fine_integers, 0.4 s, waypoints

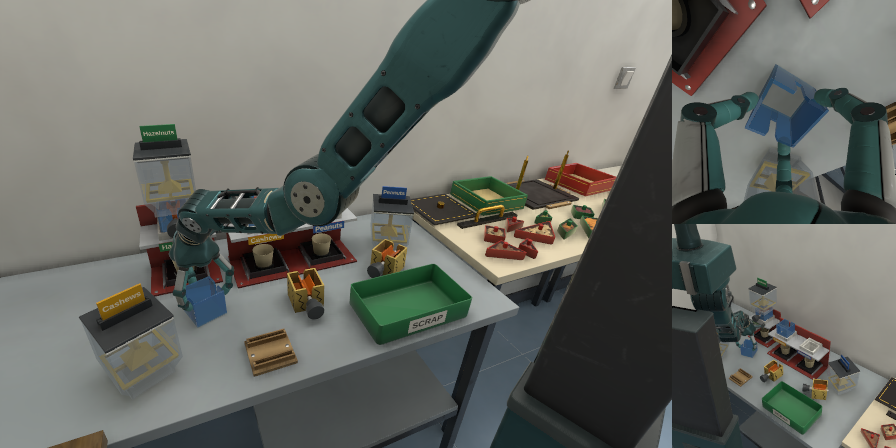R 558 138 62, 0 0 -100, -100 3 0, 75, tips 0 -42 152, 42 24 152, -41 24 152. Base. Camera -94 402 611, 60 -64 -49, -71 -70 4
55782,13825,6226,-21858,22526,6,7523,0,-4183,15154,4181,2414,15242,-4124,2381,15236,0,0,0

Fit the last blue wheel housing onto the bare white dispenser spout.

55774,13832,7829,-21856,22525,-5,6022,0,-3591,15041,2303,1327,14850,-2355,1356,14855,64,0,-2
